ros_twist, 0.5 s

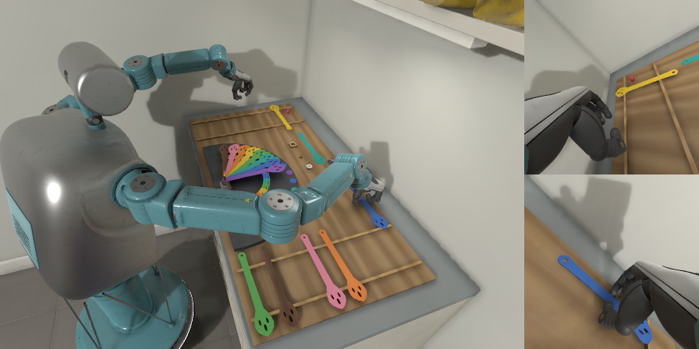R 661 -568 9, -2 -3 -100, 85 -52 0, 6, tips 17 30 106, 18 60 108, 7 43 71. L 757 73 123, 0 0 -100, -100 -1 0, 13, tips 17 -28 106, 17 -67 108, 6 -43 74. Base. Camera -49 -745 719, 56 49 -67, 66 -75 1

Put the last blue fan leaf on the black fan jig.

right_twist: {linear: {x: -0.032, y: 0.058, z: 0.118}, angular: {x: 0.00, y: 0.00, z: 0.26}}
right_gripper: {position: 0.005}
right_thumb: {thumb_x: 0.000, thumb_y: 0.000, thumb_z: 0.000}
right_index: {index_x: 0.000, index_y: 0.000, index_z: 0.000}
right_middle: {middle_x: 0.000, middle_y: 0.000, middle_z: 0.000}
left_twist: {linear: {x: 0.000, y: 0.000, z: 0.000}, angular: {x: 0.00, y: 0.00, z: 0.00}}
left_gripper: {position: 0.013}
left_thumb: {thumb_x: 0.000, thumb_y: 0.000, thumb_z: 0.000}
left_index: {index_x: 0.000, index_y: 0.000, index_z: 0.000}
left_middle: {middle_x: 0.000, middle_y: 0.000, middle_z: 0.000}
cmd_vel: {linear: {x: 0.000, y: 0.000}, angular: {z: 0.000}}
